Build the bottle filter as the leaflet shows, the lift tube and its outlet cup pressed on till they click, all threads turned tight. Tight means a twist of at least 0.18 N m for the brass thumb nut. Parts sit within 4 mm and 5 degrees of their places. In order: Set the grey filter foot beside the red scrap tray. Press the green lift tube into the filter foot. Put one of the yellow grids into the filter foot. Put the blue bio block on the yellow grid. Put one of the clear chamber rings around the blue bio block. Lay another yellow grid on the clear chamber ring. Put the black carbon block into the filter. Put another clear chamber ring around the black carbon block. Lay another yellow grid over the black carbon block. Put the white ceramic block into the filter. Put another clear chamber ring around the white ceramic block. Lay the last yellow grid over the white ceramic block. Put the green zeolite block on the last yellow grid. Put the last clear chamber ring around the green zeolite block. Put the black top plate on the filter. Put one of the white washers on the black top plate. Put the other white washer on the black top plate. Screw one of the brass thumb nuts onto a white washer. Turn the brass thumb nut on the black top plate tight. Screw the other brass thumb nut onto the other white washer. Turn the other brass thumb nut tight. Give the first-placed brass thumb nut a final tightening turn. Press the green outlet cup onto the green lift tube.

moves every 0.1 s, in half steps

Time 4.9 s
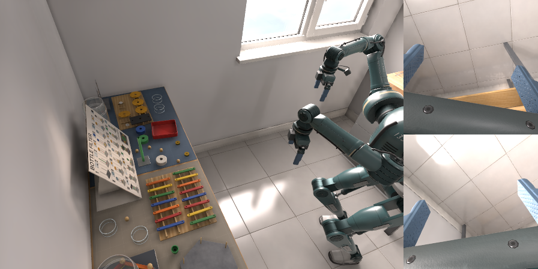C544 R652680521499600500491500400110e716630559 L600698433500600500492500400110e650656378

hold
R500494500 L500494500
R500482500e500482500 L500482500e500482500
R500464500e500464500 L500464500e500464500
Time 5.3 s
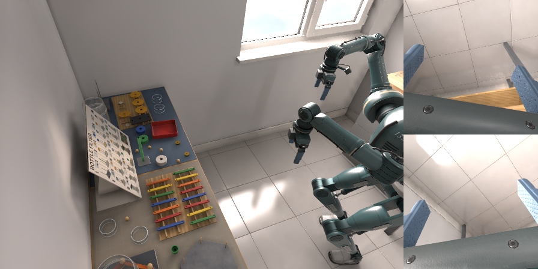C544 R652677521499600500491500400110e717629559 L600695433500600500491500400110e650655378

R500452500e500454500 L500450500e500452500
R500448500e501454497 L500448500e501452502
R500452500e501456497 L500452500e501456502
R500458500e500460500 L500460500e500460500
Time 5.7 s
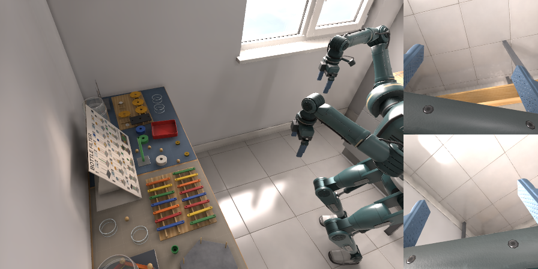C544 R652667521499600500491500400110e717620559 L600685433500600501492501400110e650645378

R500460500e500460500 L500460500e500460500
R500464500e501460502 L500464500e499462498
R500476500e500466504 L500476500e499468496
hold
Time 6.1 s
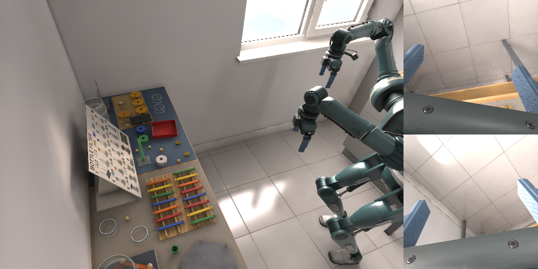C544 R652660521499600500491500400110e717612559 L600679433500600500491500400110e650637378

hold
hold
hold
hold
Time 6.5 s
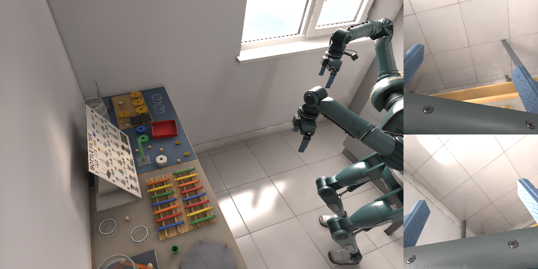C544 R652661521499600500491500400110e716611559 L600679433500600500492500400110e650637378

R493510503504496505500e492508507 L500498500500458500500
R482522509510490509500e486518514 L500500500500416500500
R471536514515482516500e485518512 L500500500500398500500
R462544517519478521500e490512508 L500500500500398500500
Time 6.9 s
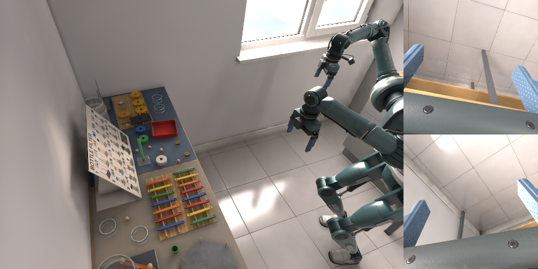C544 R647666523490599508500508400110e714614561 L600679433500600500546500411110e650635378

R460548518521476522500 L500498500500396500500
R458548519522478524500 L500500500500396500500
R458548519522478524500 L500500500500398500500
R458548519522476524500 L500500500500396500500
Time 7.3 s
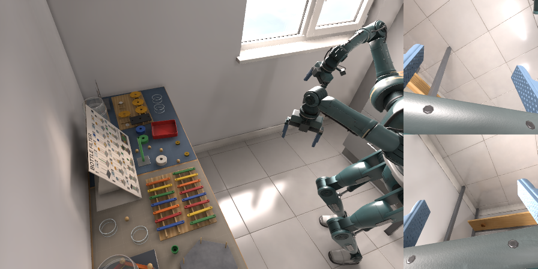C544 R638676527472594520513525404110e712615562 L600679433500600500594500466110e651633379

R458548519521476522500 L500500500500396500500e509482505
R458548519521476522500 L500500500500396500500
R459546516522476524500 L500498500500396500500
R459546516522476524500 L500498500500396500500
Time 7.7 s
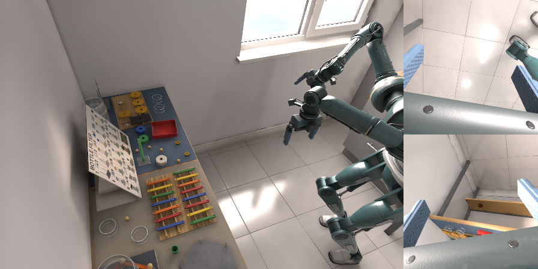C544 R629686531453584528524543413110e709617562 L600679433500600501592500540110e653630380

R459544516520478524500 L500500500500398500500
R459544516520476524500 L500500500500404500500
R460538513521474522500 L500500500500438500500
R463528510523476519500 L500500500500476500500
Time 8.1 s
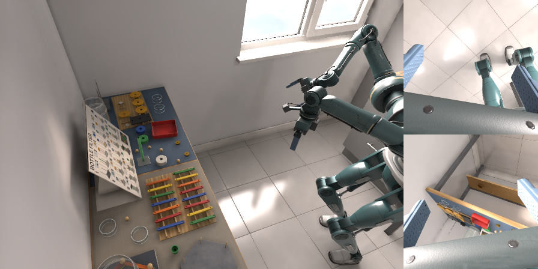C544 R621695534436570531530560425110e704620563 L600679433500600501558499582110e654628380

R467514509524476518500
R468500506524474518500
R472484505526472516500
R477476502525472514500
